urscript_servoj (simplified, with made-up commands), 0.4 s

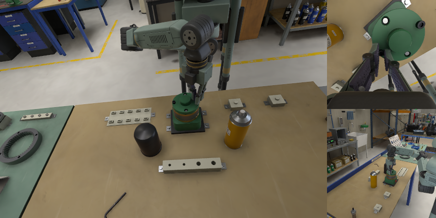R joints 64 108 -62 118 -60 105 -91, 588 1 144, 0 0 -100, -45 -89 0, 10. Torso joints 556. Base. Camera 1030 45 600, -61 -26 -75, -22 96 -15
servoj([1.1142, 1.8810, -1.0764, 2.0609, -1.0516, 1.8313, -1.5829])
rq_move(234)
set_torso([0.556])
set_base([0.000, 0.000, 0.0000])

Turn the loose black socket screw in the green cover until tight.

servoj([1.1260, 1.9004, -1.0861, 2.0614, -1.0414, 1.8108, -1.4833])
rq_move(255)
set_base([0.000, 0.000, 0.0003])
